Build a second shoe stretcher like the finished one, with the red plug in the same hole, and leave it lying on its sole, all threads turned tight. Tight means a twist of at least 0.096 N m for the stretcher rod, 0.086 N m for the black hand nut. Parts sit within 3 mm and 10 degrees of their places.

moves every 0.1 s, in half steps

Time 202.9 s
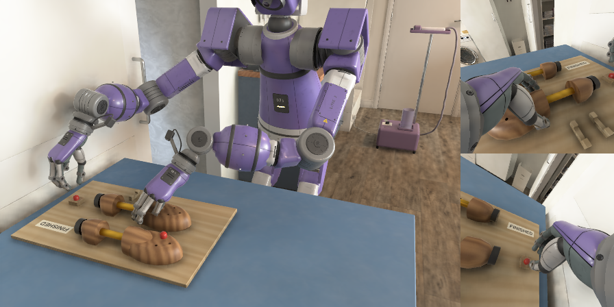C524 R391620472500600501437501422022t515528624i524565625m506565625r490540566e431587560 L446630452458590514540504592070t515496624i524411625m506411626r490460567e552596469

hold
R500504500
R500502500498500501500 Lr501500499
R500502500
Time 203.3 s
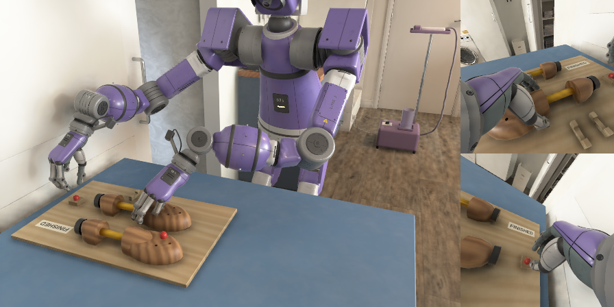C524 R391621472500600501437501422022t515528624i524565625m506565625r490540566e431587560 L446630452458590514540504592070t515496624i524411625m506411626r490460566e552596469

R500502500
R500504500
R500504500
R500508500
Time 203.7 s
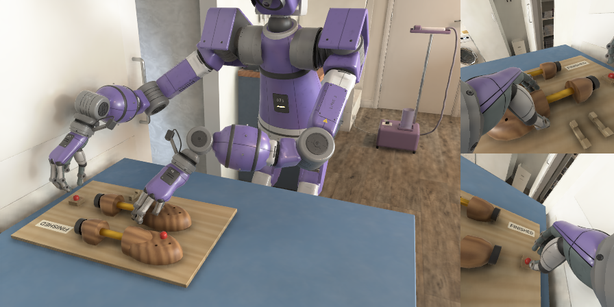C524 R391622472500600500437500422022t515528624i524565625m506565625r490540566e431587560 L446630452458590514540504592070t515496624i524411625m506411626r491460566e552596469

R500514500 Lr499500500
R500524500
R500530500
R500528500 Lr500500501
